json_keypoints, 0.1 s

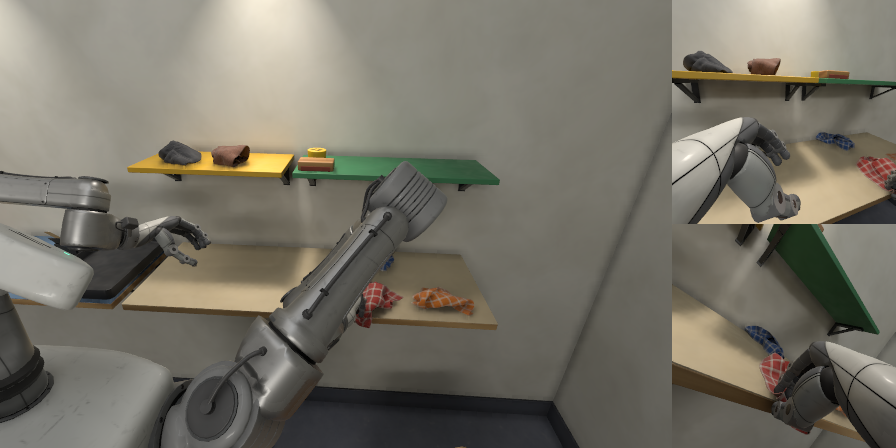R 549 -375 8, 51 -22 -83, 76 -32 56, 9, tips 16 38 134, 24 62 135, 6 65 135, -11 59 132. L 523 5 202, 17 -64 -75, -97 2 -24, 50, tips 13 -18 134, 25 -84 135, 7 -83 135, -11 -84 132. Base. Camera -193 -364 622, 91 4 -42, 5 -100 2
{"right": {"points": [487.6, -348.4, 107.2, 537.8, -370.2, -0.5, 560.3, -379.8, 15.9], "thumb": [16.4, 37.6, 134.0], "index": [24.2, 61.8, 135.1], "middle": [6.2, 64.6, 135.2], "ring": [-11.1, 59.2, 131.6]}, "left": {"points": [501.6, 82.2, 291.1, 488.8, 5.7, 193.1, 556.3, 4.4, 210.0], "thumb": [13.2, -17.7, 134.0], "index": [24.9, -83.7, 135.5], "middle": [6.6, -83.4, 135.3], "ring": [-11.5, -84.1, 131.7]}, "base": [0.0, 0.0, 0.000]}

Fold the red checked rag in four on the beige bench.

{"right": {"points": [490.5, -349.6, 107.7, 541.9, -371.6, 1.1, 557.5, -378.3, 11.8], "thumb": [17.4, 46.6, 131.0], "index": [24.2, 56.8, 133.1], "middle": [6.2, 61.6, 134.2], "ring": [-11.1, 57.7, 131.5]}, "left": {"points": [501.8, 81.9, 291.0, 489.1, 5.5, 193.1, 556.3, 4.2, 209.9], "thumb": [12.2, -17.7, 133.9], "index": [24.9, -83.6, 135.5], "middle": [6.6, -82.5, 134.8], "ring": [-11.5, -84.0, 131.7]}, "base": [-0.2, 0.0, 0.000]}
